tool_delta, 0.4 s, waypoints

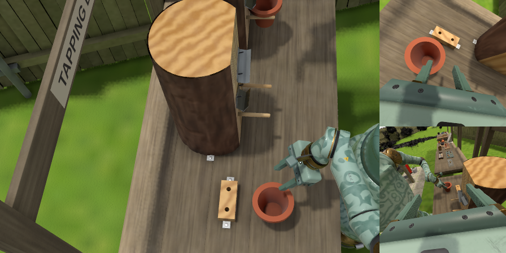R 112 852 890, -9 37 -92, -100 -5 8, 110. L 79 1241 474, -60 80 -7, -14 -1 99, 50. Base. Camera 1384, -13 88 46, 99 14 0

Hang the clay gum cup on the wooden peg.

R500500500 L500499504500500500500 B500500500
